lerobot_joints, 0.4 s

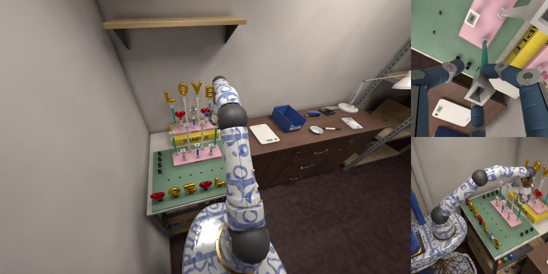R joints 5 47 -9 55 6 81 -12, 636 -96 270, -4 1 -100, 100 0 -4, 25, tips 0 -31 147, 15 4 142, -15 4 142. Torso joints 587. Base. Head -14 45. Camera 19 131 814, 68 -17 -71, -24 -97 0
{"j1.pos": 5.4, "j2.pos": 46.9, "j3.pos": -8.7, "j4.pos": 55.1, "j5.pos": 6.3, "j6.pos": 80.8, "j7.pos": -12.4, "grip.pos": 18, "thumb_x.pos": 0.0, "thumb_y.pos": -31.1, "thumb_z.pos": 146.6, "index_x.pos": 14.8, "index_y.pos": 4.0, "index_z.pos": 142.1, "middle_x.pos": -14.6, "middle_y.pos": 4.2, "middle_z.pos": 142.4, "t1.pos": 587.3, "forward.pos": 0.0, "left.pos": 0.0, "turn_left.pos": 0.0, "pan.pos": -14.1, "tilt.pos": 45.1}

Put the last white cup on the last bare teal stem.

{"j1.pos": 5.4, "j2.pos": 48.3, "j3.pos": -8.5, "j4.pos": 53.2, "j5.pos": 6.4, "j6.pos": 81.2, "j7.pos": -12.2, "grip.pos": 7, "thumb_x.pos": 0.0, "thumb_y.pos": -31.3, "thumb_z.pos": 146.7, "index_x.pos": 1.1, "index_y.pos": 1.4, "index_z.pos": 135.4, "middle_x.pos": -1.2, "middle_y.pos": 1.1, "middle_z.pos": 135.5, "t1.pos": 587.3, "forward.pos": 0.0, "left.pos": -0.1, "turn_left.pos": 0.0, "pan.pos": -14.0, "tilt.pos": 45.1}
